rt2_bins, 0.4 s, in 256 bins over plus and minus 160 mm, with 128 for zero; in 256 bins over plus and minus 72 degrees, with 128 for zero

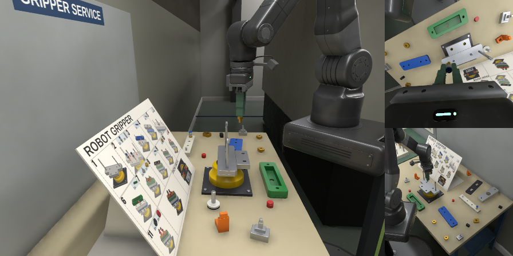R 208 300 1006, 1 0 -100, -49 87 -1, 14. Base. Camera -294 848 1201, 77 -55 -32, -59 -81 -3

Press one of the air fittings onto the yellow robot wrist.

0 113 130 69 128 129 133 255 128 128 128
